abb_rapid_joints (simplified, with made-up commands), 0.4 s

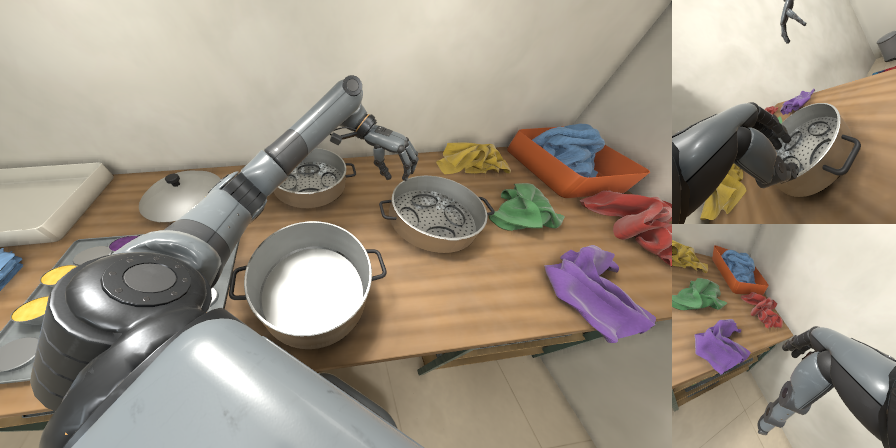R joints 81 138 -63 116 -76 71 -152, 400 -442 310, 1 0 -100, 90 -43 1, 96, tips 17 -13 122, 29 106 123, 6 107 125, -18 107 121. L joints 50 42 -20 75 108 -83 -59, 641 142 126, 2 -39 -92, -4 92 -39, 32, tips 17 -22 123, 26 -71 125, 6 -71 124, -15 -71 121. Torso joints 569. Base. Camera 118 38 501, 57 32 -76, 49 -87 0
T_ROB_R: MoveAbsJ [80.5,138.2,-62.9,115.7,-76.4,71.5,-151.9], v10, fine, tool0;
T_ROB_R: g_MoveTo 96.0;
T_ROB_R: Set_thumb [16.9,-12.7,121.9];
T_ROB_R: Set_index [29.1,106.0,123.5];
T_ROB_R: Set_middle [5.6,107.0,124.6];
T_ROB_R: Set_ring [-18.0,106.8,121.1];
T_ROB_L: MoveAbsJ [50.5,42.4,-19.7,75.1,107.5,-83.5,-59.0], v10, fine, tool0;
T_ROB_L: g_MoveTo 31.9;
T_ROB_L: Set_thumb [16.9,-22.4,123.5];
T_ROB_L: Set_index [25.7,-70.6,124.6];
T_ROB_L: Set_middle [5.6,-71.0,124.4];
T_ROB_L: Set_ring [-14.8,-71.4,121.1];
Set_torso [569.5];
Set_base [0.0,0.0,0.0];

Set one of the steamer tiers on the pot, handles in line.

T_ROB_R: MoveAbsJ [80.5,138.1,-62.9,115.7,-76.5,71.5,-151.9], v10, fine, tool0;
T_ROB_L: MoveAbsJ [45.6,41.1,-20.5,76.8,105.7,-80.5,-61.7], v150, fine, tool0;
T_ROB_L: Set_thumb [17.1,-22.8,123.8];
T_ROB_L: Set_index [25.8,-70.4,124.8];
T_ROB_L: Set_middle [5.6,-71.2,124.6];
T_ROB_L: Set_ring [-15.0,-71.1,121.1];
